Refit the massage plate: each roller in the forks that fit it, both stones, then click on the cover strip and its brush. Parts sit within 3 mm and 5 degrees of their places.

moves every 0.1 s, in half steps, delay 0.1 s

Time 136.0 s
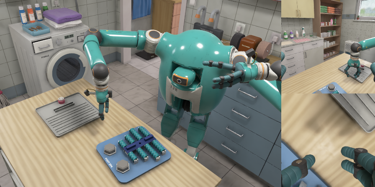C535 R454692485500600499511501599039t500471645i512528646m488528647e440622561 L561604431400508503504503600126t500575645i512426647m488426647e665656444

R416500565502534501500
R417500563502534501500
R419500562500534500500
R418500564500534500500
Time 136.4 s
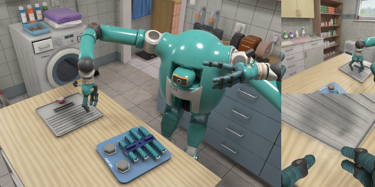C535 R436692500500600499537501593039t500471645i512528646m488528647e440619575 L561604431400507503504503600126t500575645i512426647m488426647e665656444

R418500566501534498500
R418500564501534498500
R417500563500534500500
R418502564502534501500
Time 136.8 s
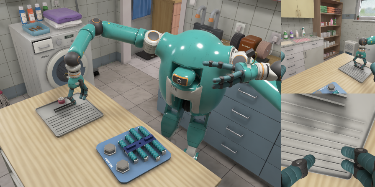C535 R418692514501600499560500580039t500471645i512528646m488528647e442617584 L561604431400508503504503600126t500575645i512426647m488426647e665656444

R418502564502534501500
R419500562500534500500
R432502553500536500500
R448506542500534500500
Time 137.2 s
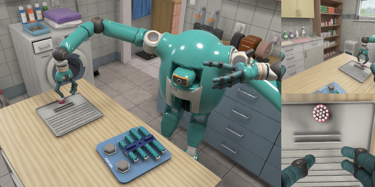C535 R402692527501600500576500565039t500471645i512528646m488528647e443617587 L561604431400508503504503600126t500575645i512426647m488426647e665656444

R456526535502524501500e498502495
R457548533 L500500500
R469552521499502502500
R487546509
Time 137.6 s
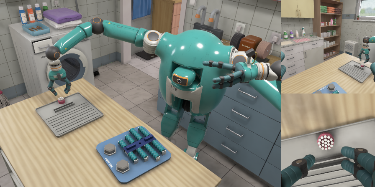C535 R391698535500600500586500550039t500471645i512528646m488528647e442619586 L561604431400508503504503600126t500575645i512426647m488426647e665656444

R497526501
hold
hold
R502500501
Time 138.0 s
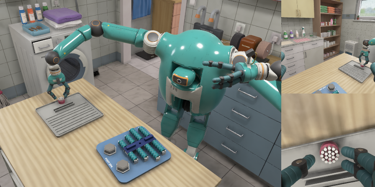C535 R390704537500600500587500550039t500471645i512528646m488528647e442621585 L561604431400508503504503600126t500575645i512426647m488426647e665656444

hold
hold
R500508500
R501516498
R503520499
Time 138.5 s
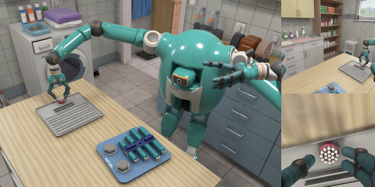C535 R390705537500600500587500550039t500471645i512528646m488528647e442621585 L561604431400508503504503600126t500575645i512426647m488426647e665656444

R500520500
R500520500
R500518500
R500512500
